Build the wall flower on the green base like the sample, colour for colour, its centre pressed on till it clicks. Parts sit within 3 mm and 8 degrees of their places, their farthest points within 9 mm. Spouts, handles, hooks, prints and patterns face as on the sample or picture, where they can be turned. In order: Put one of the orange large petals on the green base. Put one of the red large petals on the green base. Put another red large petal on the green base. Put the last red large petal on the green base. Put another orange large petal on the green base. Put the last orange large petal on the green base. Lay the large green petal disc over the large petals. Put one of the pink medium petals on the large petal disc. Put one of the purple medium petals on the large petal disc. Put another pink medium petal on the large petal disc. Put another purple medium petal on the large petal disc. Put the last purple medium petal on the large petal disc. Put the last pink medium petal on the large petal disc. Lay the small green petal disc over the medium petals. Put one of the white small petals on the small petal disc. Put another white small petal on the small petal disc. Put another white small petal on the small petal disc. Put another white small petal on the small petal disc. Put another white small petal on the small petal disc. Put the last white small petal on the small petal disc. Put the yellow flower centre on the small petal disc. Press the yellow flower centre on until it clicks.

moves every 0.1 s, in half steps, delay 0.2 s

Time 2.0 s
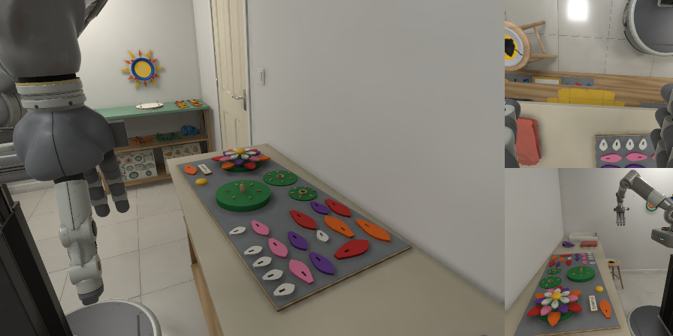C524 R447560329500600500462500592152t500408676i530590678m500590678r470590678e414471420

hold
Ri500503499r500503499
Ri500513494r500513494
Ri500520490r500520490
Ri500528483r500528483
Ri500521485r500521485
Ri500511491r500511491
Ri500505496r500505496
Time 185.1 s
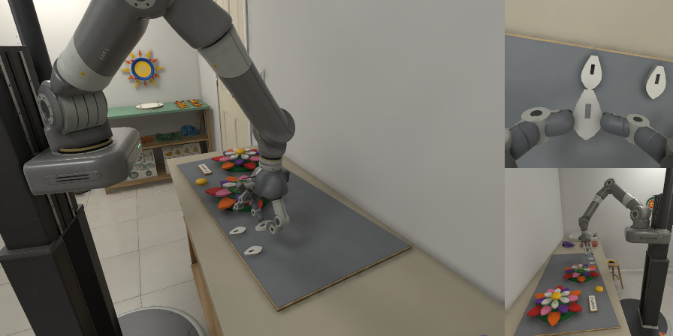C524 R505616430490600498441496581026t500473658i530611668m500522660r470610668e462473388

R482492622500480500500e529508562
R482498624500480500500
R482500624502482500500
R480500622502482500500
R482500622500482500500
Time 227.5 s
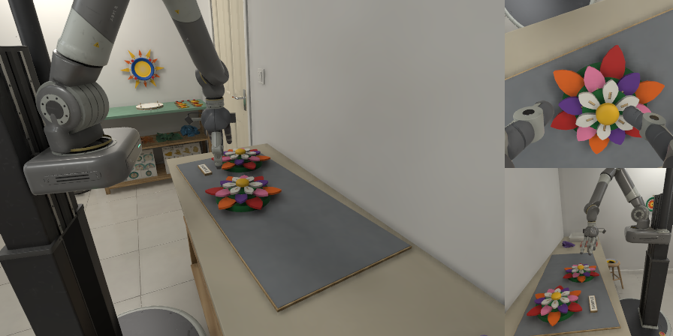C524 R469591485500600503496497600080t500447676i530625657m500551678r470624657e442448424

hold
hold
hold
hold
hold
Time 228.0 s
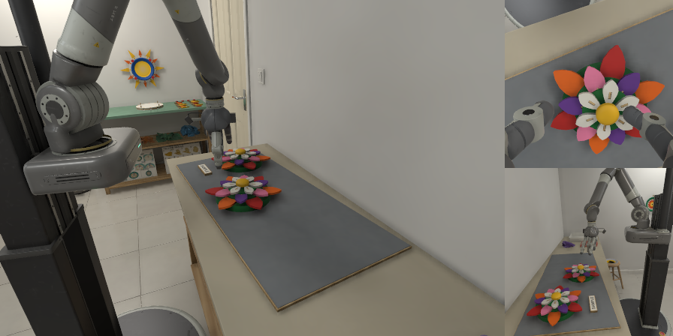C524 R469591485500600503496497600080t500447676i530625657m500551678r470624657e442448424

done
